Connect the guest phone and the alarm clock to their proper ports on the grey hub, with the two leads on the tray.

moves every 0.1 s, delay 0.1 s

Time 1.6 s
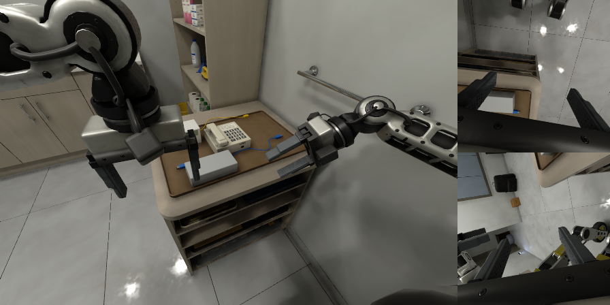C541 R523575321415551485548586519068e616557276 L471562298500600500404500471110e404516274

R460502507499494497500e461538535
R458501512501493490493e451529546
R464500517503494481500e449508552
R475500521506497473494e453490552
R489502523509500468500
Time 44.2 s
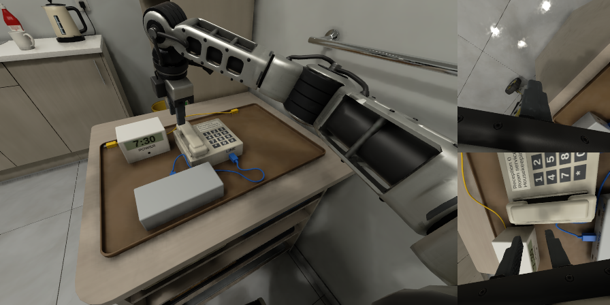C541 R467564358486597520553525419036e539532321 L385561289500600500563500578000e372523219

R522500506500505500500 L500500499 B500500523
R523500506500505499500 B500500524
R524500505500505499500 L499500499 B500500525
R524500504500505500500 L499500499 B500500525
R524500503499505500500 B500500525
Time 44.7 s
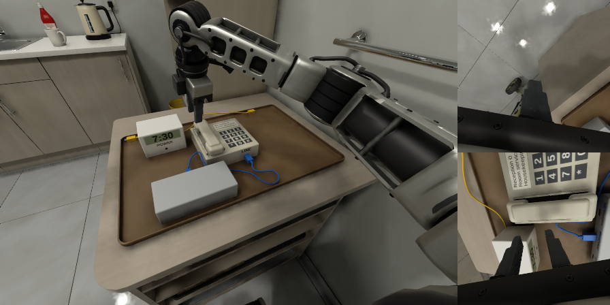C541 R480564361489597522546524415036e549533322 L384561288500600500563500578000e372523218

R525501503499505500500 B500500525
R525501503500505500500 L500500499500499500500 B500500525
R526500503500505500500 B500500525
R526499502500505500500 B500500526
R526500502500505500500 L499500500 B500500526
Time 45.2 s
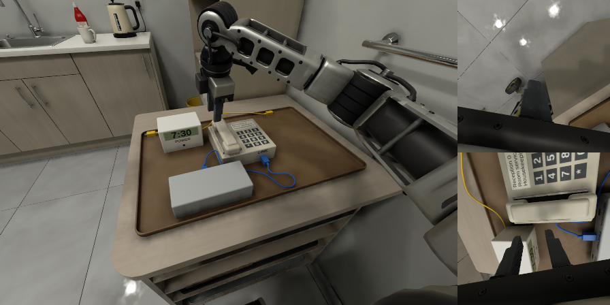C541 R493564362490597522538524411036e560534322 L384561288500600500562500578000e372524218

R525500501500505500500 B500500526
R526500500500505500500 L500500500 B500500526
R527500500500505500500 Le500497499 B500500526
R527500500500506500500e519506495 B500500525
R526500499500506500500e518504495 B500500525
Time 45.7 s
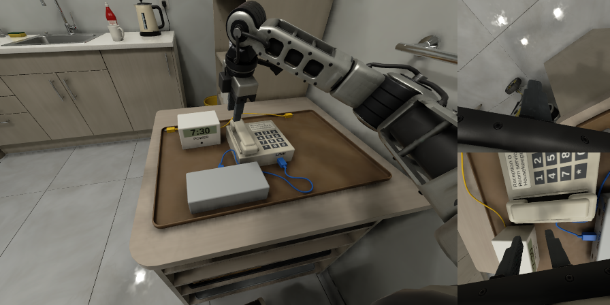C541 R507564363492597523529525407036e572536319 L384562288501600500562499578000e372523218

R526501498499505500500e519503494 B500500525
R526500498500505500500 B500500525
R525500498500505499500 L500499501 B500500524
R525500497500505499500 B500500524
R525500497500505500500 L501500501 B500500524
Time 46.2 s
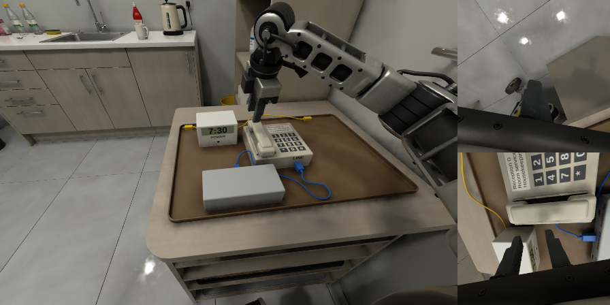C541 R521564361495597524520524405036e582537316 L384561288500600500562499578000e372523218

R524500496500505500500 B500500524
R524500496500505500500 B500500523
R523500496500505500500 L500501501 B500500522
R523500495499505500500 L500500501500501501500 B500500522
R523500495499504500500 L501500501 B500500521
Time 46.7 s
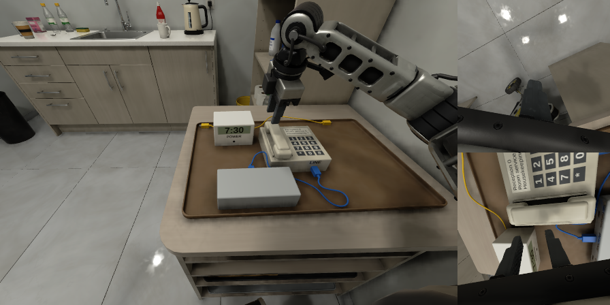C541 R534564359497597524511525404036e592538310 L385562289500600500562500578000e372523218

R522500495500504500500 L501500501 B500500521
R521500494500504500500 L501500502 B500500520
R520500494500504500500 B500500519
R520500494500504500500 L501500501 B500500518
R519500494500504500500 L501500501 B500500518
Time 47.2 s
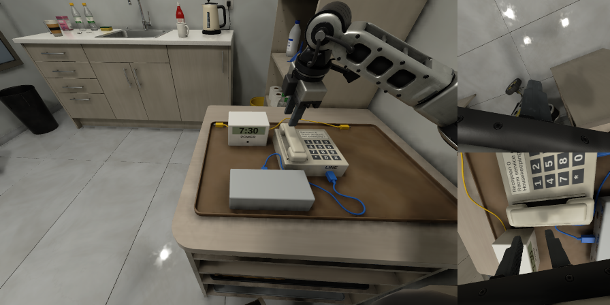C541 R545564356499597524504524403036e601537304 L385562289500600500563500578000e372523219

R518500494500504500500 L501500501 B500500518
R517500494500504500500 L500500501500501500500 B500500517
R516500494500504500500 L501500502 B500500515
R516500494500504500500 B500500514
R515500495500503500500 L501500502 B500500513
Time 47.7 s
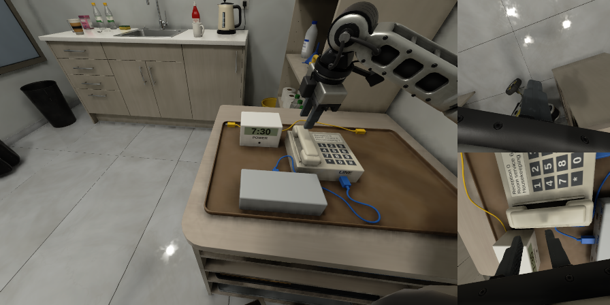C541 R554564353501597524496524403036e607537297 L385562290500600500564500577000e372523220

R514500495500503500500 L501500502 B500500513
R513500495499503500500 L501500502 B500500512
R512500495 L501500501500501500500 B500500511
R511500495500502499500 L501500502 B500500510
R510500495500502499500 L501500502 B500500509
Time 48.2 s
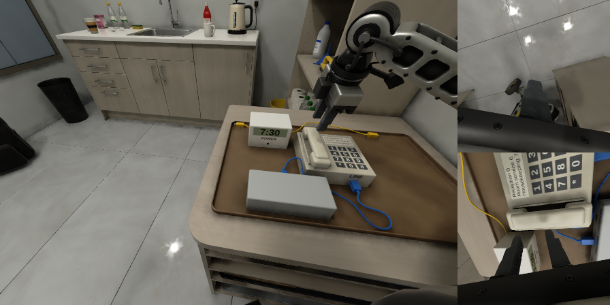C541 R561564350502597524492524403036e611536292 L386562291500600500564500577000e372523221

R510500496500503500500 L501500502 B500500508
R509500496 L501500502 B500500507
R508500496500502500500 L502500502500501500500 B500500506
R506500497 L502500502 B500500504
R505500498500501500500 L501500502 B500500503
